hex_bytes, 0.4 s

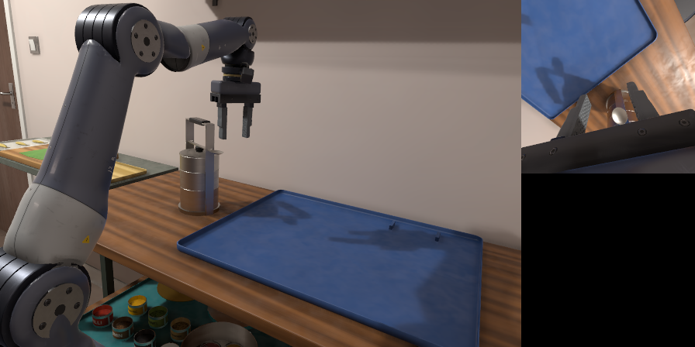R -55 146 850, -1 100 0, -81 -1 -59, 55. Base. Camera 401, 1 28 96, 100 -5 0

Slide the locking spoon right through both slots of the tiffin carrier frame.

done
